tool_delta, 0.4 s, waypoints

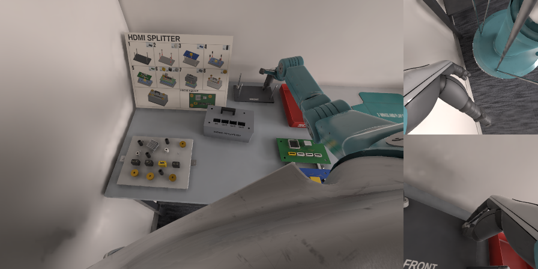R 318 556 641, -12 99 5, 32 -1 95, 2, tips 16 34 124, 16 58 126, 7 45 63. L -203 835 -239, 31 70 -64, 28 -71 -65, 96, tips 15 12 123, 21 -106 124, 4 -106 125. Base. Head -26 57. Camera 1430, 0 84 54, 100 0 0

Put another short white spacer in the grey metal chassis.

R500500502500500500507t500494500i499506499m500499501 L500500500 B500500500 E501500
